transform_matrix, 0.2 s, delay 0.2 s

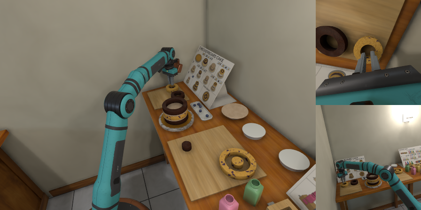R 933 214 68, 0 0 -100, 11 99 0, 14. Base. Camera 39 -569 702, 56 61 -56, 65 -74 -16
matrix: -0.994 0.107 0.000 0.933 0.107 0.994 0.002 0.214 0.000 0.001 -1.000 0.068; gripper: 0.014
base: 0.000 0.000 0.000

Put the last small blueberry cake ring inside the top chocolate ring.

matrix: -0.994 0.107 0.000 0.933 0.107 0.994 0.001 0.213 0.001 0.001 -1.000 0.045
